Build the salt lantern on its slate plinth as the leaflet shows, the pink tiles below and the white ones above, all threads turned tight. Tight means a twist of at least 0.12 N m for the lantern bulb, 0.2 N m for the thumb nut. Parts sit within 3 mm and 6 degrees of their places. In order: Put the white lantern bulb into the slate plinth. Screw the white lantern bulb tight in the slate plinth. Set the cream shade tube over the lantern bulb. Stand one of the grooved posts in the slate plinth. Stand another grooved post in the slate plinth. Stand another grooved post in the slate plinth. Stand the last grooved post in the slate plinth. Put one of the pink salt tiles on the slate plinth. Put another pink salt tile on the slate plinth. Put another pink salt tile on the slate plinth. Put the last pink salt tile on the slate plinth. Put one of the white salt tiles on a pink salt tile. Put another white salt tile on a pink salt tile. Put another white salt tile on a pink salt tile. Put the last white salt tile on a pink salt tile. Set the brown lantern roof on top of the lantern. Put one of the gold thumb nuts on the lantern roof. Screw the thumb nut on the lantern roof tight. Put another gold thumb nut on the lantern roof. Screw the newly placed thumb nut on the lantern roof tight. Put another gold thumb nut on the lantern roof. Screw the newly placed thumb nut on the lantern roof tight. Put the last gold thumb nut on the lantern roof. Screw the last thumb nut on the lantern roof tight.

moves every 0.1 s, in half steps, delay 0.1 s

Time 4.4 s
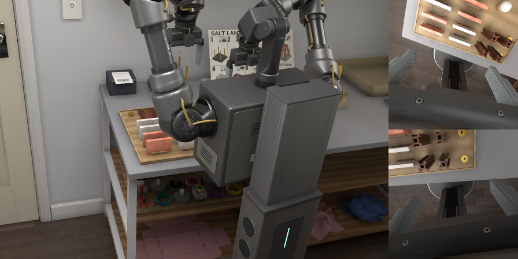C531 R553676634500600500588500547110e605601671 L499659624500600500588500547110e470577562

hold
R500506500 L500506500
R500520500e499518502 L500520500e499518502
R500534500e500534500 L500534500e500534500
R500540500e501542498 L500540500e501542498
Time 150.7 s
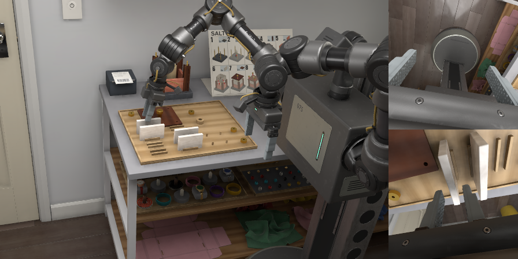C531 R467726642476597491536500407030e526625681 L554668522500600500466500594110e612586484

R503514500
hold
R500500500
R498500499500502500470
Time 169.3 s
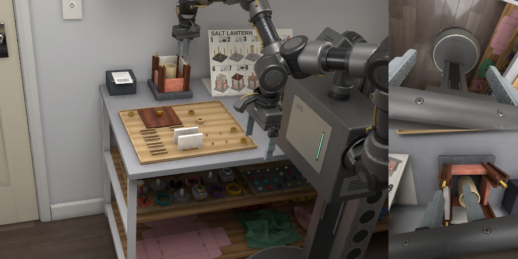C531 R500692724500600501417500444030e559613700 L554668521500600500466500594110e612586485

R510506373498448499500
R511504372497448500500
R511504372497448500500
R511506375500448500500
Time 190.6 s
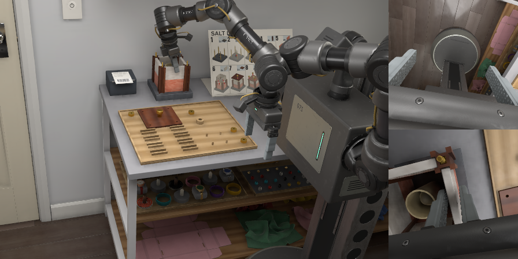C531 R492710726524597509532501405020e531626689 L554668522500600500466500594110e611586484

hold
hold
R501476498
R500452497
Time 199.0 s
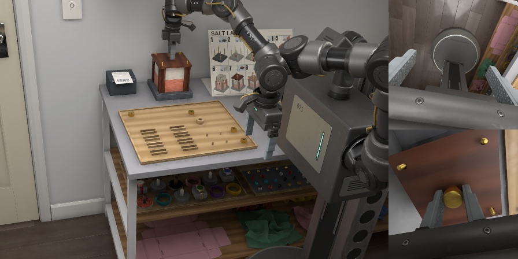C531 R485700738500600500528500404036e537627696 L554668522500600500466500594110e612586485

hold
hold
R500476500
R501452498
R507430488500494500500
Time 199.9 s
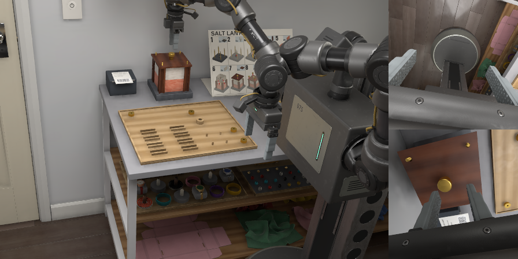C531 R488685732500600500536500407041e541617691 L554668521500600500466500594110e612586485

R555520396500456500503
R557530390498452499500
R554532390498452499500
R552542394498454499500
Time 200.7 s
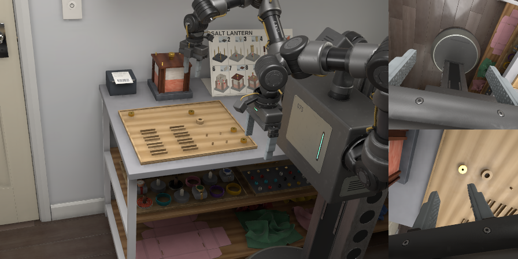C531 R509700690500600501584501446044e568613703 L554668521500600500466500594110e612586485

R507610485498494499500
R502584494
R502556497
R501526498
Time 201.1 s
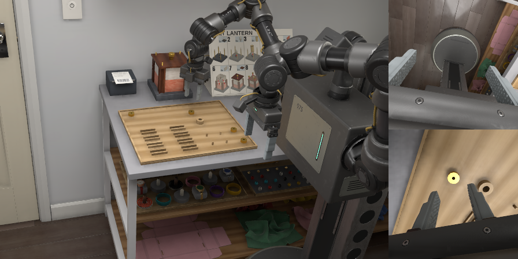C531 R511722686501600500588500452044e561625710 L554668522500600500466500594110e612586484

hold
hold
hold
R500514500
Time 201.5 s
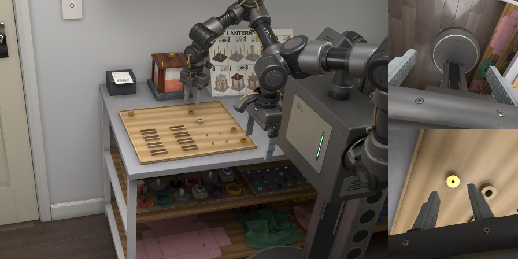C531 R511726686500600500588500452044e560627711 L554668522500600500466500594110e612586484

R500532500
R500550500
R500556500
R500548500
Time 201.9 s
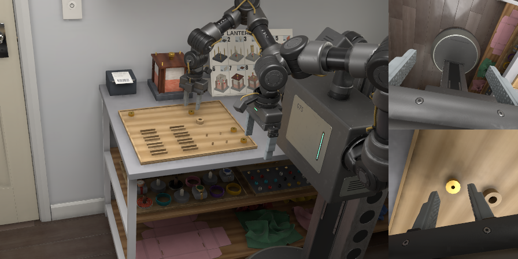C531 R511733686500600500588500452044e558631712 L554668522500600500466500594110e612586484

R500532500
R500514500
hold
hold
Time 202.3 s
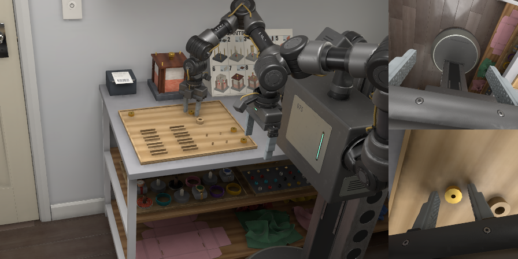C531 R511739686500600500588500452044e555637714 L554668522500600500466500594110e612586484

R500500500500500500468
hold
hold
hold
hold
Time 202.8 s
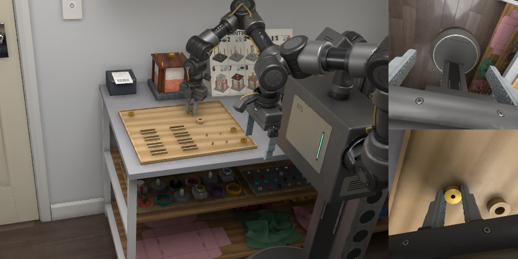C531 R511739686500600500588500452024e555637714 L554668522500600500466500594110e612586485

hold
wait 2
R500474500
R498444503
R487410513500496500500
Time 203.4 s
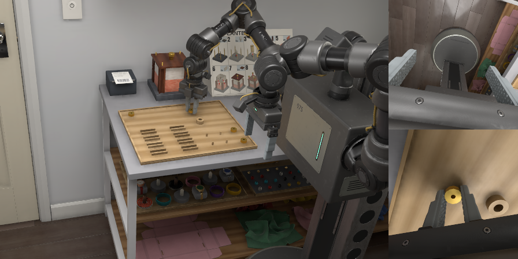C531 R511736686500600500588500452024e556635713 L554668522500600500466500594110e612586485

R473390525500492500500
R453388544500488500500
R438398561500484500500
R427412572500482500500
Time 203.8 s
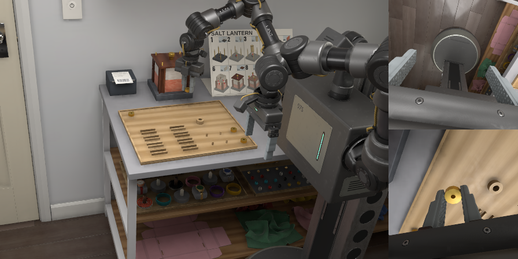C531 R504713693500600500591500458024e561622708 L554668521500600500466500594110e612586485

R420420577500480500500
R417422578500480500500
R420424577502480501500
R432434569502482501500
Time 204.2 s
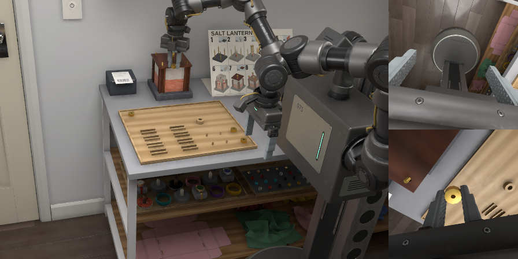C531 R487696710501600499596499471024e551614696 L554668522500600500466500594110e612586485

R444450556502486501500
R463482537502492501500
R481508521502496501500
R494512508
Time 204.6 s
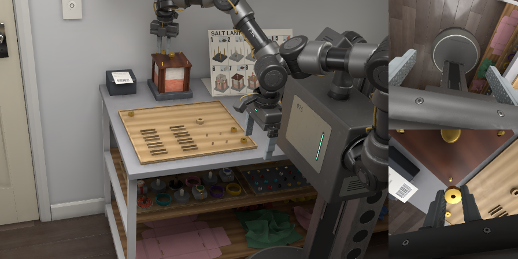C531 R477689720501600500598499480024e536616684 L554668521500600500466500594110e612586485

hold
hold
hold
R500516500
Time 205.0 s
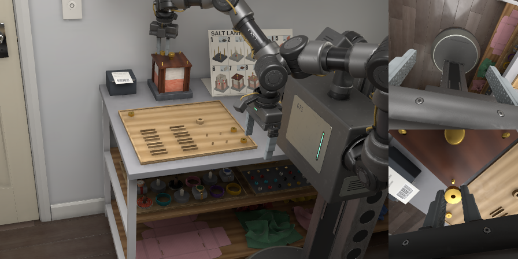C531 R476689720500600500598500481024e536617685 L554668521500600500466500594110e612586485

R500532500
R502536501
R500530500
R501524498
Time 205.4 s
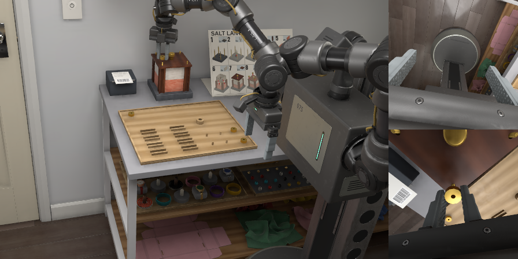C531 R476696720500600500598500480024e536618687 L554668522500600500466500594110e612586484

R501516498
R500508500
hold
hold
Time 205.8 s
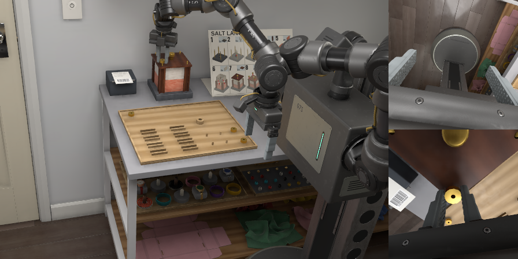C531 R476699720500600500598500480024e536620689 L554668522500600500466500594110e612586485

hold
R501506498
R500512500500506500500
R500508500500546500500
R500502500500590500500
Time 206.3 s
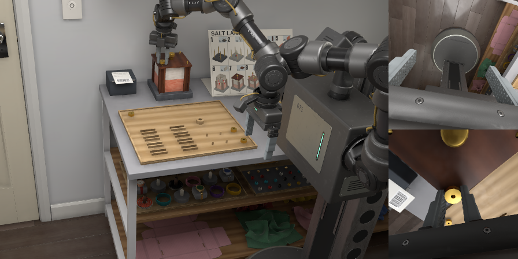C531 R476700720500600500598500479024e536621690 L554668522500600500466500594110e612586485

R500500500500610500500
R500500500500614500500
R500500500500614500500
R501500498500616500500e498510506
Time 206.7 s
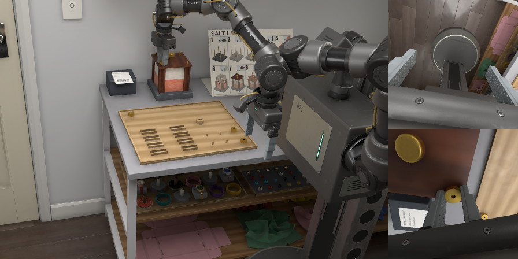C531 R476700720500600500558500418024e535624692 L554668522500600500466500594110e612586484

R501500498500614500500e499502502
R501500498500612500500e500500500
R501500498500614500500e499500502
R501500498500614500500e498498499
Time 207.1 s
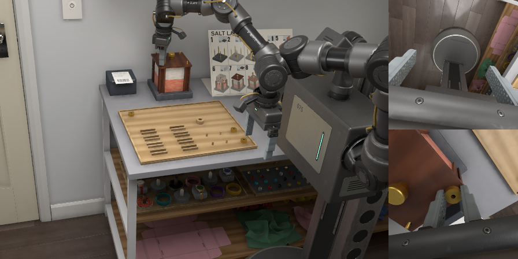C531 R476700720500600500476500403024e535626693 L554668522500600500466500594110e612586485

R501500498500614500500e498498499
R501500498500614500500e497500500
R501500498500614500500e499500502
R500500497500614500500e500500500
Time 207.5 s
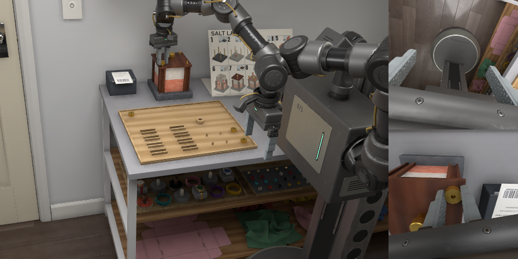C531 R476700721500600500412500453024e535626693 L554668522500600500466500594110e612586485

R500500497500614500500e498502499
R500500497500616500500e498500499
R500500497500614500500e500498500
R500500497500612500500e500500500
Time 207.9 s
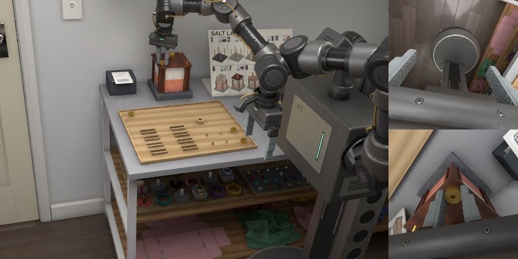C531 R477700721500600500407500537024e535626693 L554668522500600500466500594110e612586485

R500500497499614502500e500500500
R498500499499616502500e500500500
R498500499500614500500e500500500
R498500499500614500500e500500500
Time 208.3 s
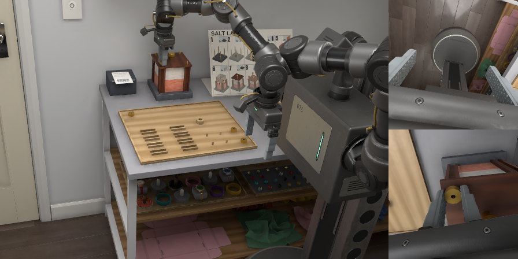C531 R477701720500600500466500594024e535626693 L554668522500600500466500594110e612586485

R498500499500614500500e503500500
R498500499500614500500e501500498
R498500499500614500500
R498502499500598500510
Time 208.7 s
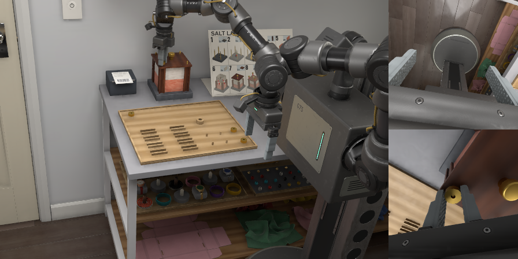C531 R477701720500600500548500588024e535625693 L554668522500600500466500594110e612586485

R498502499500516500500e503498500
R498500499500430500500
R500502500500388500500
R500500500500380500500
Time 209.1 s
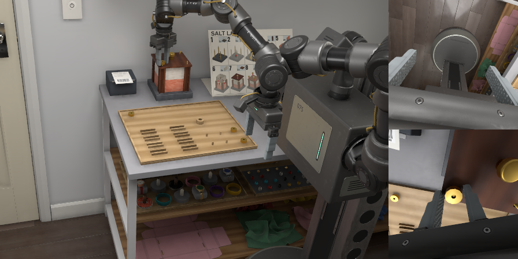C531 R476701720500600500561500579034e535625692 L554668522500600500466500594110e612586485

R502500501499378502500
R502498501499380502500
R500498500500378500500
R498498499502380501500
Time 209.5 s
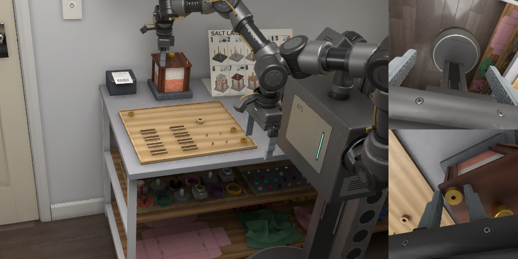C531 R476701720500600500476500597034e536621690 L554668522500600500466500594110e612586485

R501500498500380500500
R503498500500382500500
R502498501500382500500
R500500500500382500500
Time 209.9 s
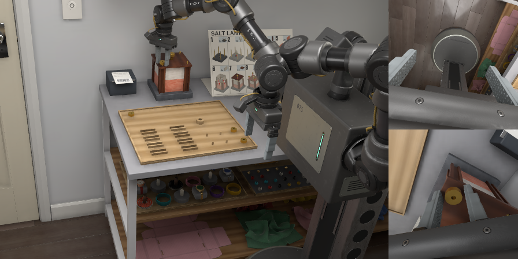C531 R477701720500600500409500542034e536617686 L554668522500600500466500594110e612586485

R498500499500380500500
R500500500499380502500
R500500500499382502500
R500498500499380502500
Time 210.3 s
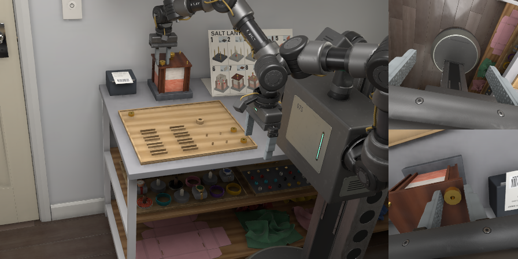C531 R476701720501600500410500456034e535615682 L554668521500600500466500594110e612586485

R500498500502380501500
R500498500502382501500
R500500500500380500500e483502479
R500500500500380500500
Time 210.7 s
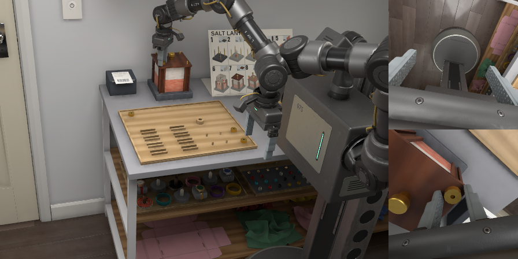C531 R476701720500600500478500403034e533613678 L554668522500600500466500594110e612586485

R500500500500380500500
R500500500498380499500
R500498500498380499500
R501500498499398502479
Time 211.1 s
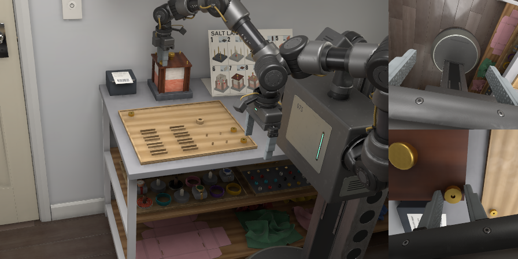C531 R476701720500600500562500422034e530615674 L554668522500600500466500594110e612586485

R501500498499480502500
R500500500500568500500
R500500500500612500500
R500500500500622500500
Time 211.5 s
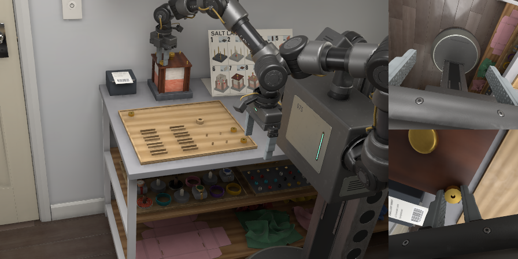C531 R476701720500600500576500435024e529615674 L554668522500600500466500594110e612586485

R500500500500620500500
R501500498499622502500
R501500498499620502500
R501500498500620500500
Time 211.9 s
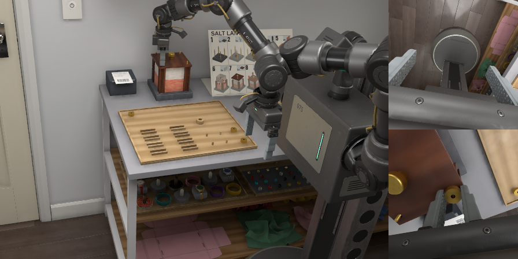C531 R476701720500600500496500400024e533613677 L554668522500600500466500594110e612586485

R501500498498622499500
R501500498500620500500
R501500498500620500500
R500500497499620502500
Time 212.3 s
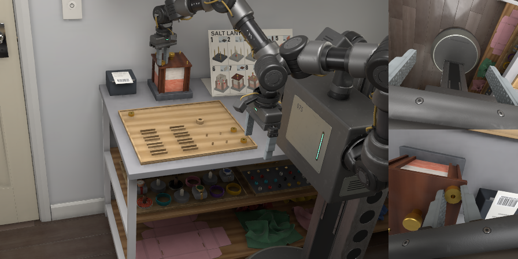C531 R476701721500600500420500440024e535614681 L554668522500600500466500594110e612586485

R500500497499620502500e503508515
R500500497500620500500
R500500497500620500500
R500500497499618502500
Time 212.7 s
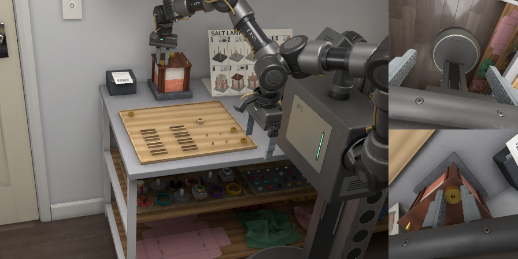C531 R477701721500600500403500526024e536616685 L554668522500600500466500594110e612586485

R500500497499620502500
R498500499499620502500
R498500499500620500500
R498500499500620500500
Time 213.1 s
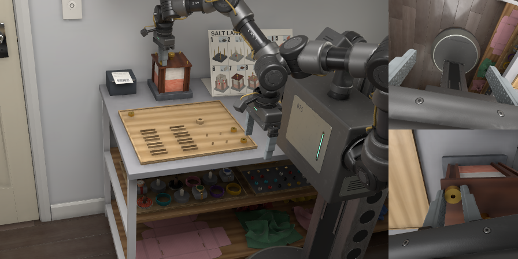C531 R477701721500600500459500591024e536620689 L554668522500600500466500594110e612586485

R498500499502620501500
R498500499502620501500
R498500499500620500500
R498500499500612500510e497514508
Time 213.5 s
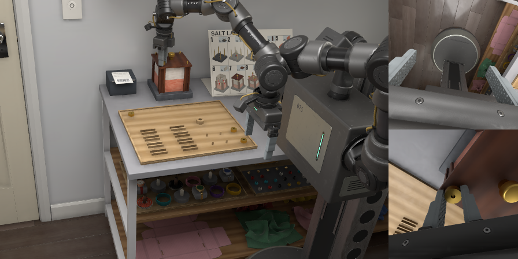C531 R477701720500600500546500589024e535625693 L554668522500600500466500594110e612586485

R498500499500570500500
R500500500500528500500
hold
hold
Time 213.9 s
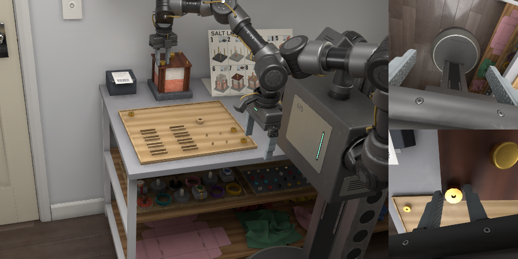C531 R477701720501600500585500552034e534627693 L554668521500600500466500594110e611586484

R500498500
hold
hold
R500500500
hold
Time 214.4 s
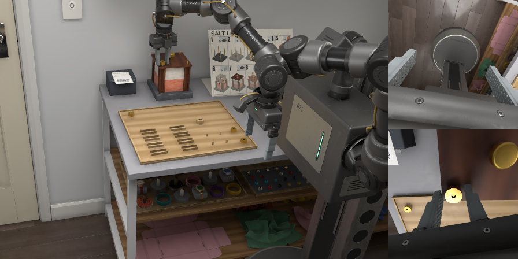C531 R476701720500600500585500552034e534627693 L554668521500600500466500594110e611586484

R500500500500492500500
R500500500502450501500
R500500500500406500500
R501498498500386500500
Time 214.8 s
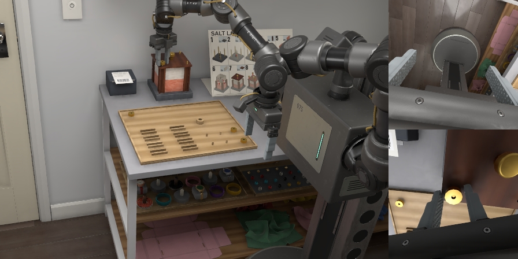C531 R476701720500600500570500572034e535626693 L554668522500600500466500594110e611586484

R500498500500380500500
R500498500500380500500
R500498500500380500500
R500500500500380500500
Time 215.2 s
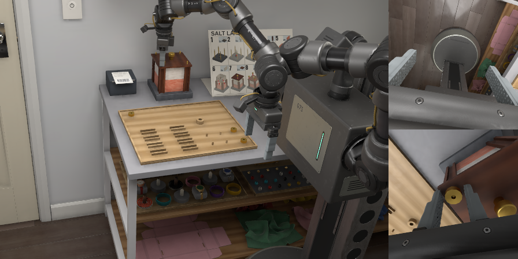C531 R476701720500600500488500599034e536622690 L554668522500600500466500594110e611586484

R500500500499380502500
R500500500499380502500
R501498498500382500500
R500498500502380501500e498480473
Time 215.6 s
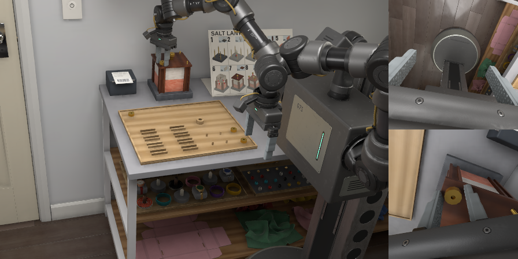C531 R476701720500600500415500553034e536618687 L554668522500600500466500594110e611586484

R500498500500380500500
R501498498500382500500
R501500498500382500500
R500500500499382502500
